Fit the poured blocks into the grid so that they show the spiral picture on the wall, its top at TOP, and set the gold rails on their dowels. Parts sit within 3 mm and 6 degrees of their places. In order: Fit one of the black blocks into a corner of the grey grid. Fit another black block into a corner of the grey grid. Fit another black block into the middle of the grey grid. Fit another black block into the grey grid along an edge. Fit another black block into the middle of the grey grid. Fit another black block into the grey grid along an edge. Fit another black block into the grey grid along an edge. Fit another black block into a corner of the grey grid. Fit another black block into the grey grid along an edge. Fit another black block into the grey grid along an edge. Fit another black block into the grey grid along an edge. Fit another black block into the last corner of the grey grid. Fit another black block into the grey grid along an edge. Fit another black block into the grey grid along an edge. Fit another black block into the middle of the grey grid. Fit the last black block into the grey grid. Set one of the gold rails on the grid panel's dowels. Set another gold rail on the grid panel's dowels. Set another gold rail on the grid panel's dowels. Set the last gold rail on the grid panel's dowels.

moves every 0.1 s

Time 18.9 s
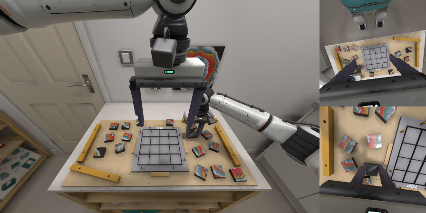C538 R542629345500600500400500495045e594565290 L501561306500600500400500500128e428500289 E500538

hold
R500498500 L499500500500500500460
R500491500500500500492 L497502501500500500460
R500483500 L492506502500499500460
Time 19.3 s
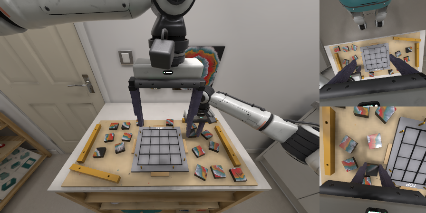C538 R542627345500600500400500495045e594564290 L501561306500600500400500500128e427500289 E500538

R497475498500498500500 L480515504
R492472496500495500500 L467524506500499500460
R482480490500487499500 L455533509500499500460
R470490484499478499500 L448538511500498500475e453520495
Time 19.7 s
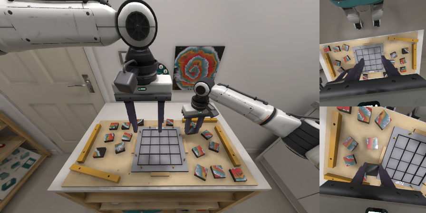C538 R537617342500600500402500481045e593560292 L485573309500600500400500498061e414506289 E500538

R460497478499471500500 L445540511e452521490
R453499475500466500500 L444540511500499500500e454524487
R450500473500464500500 L444540511499498501500e457526485
R449500472499464501500 L445540511500498501500e460525482
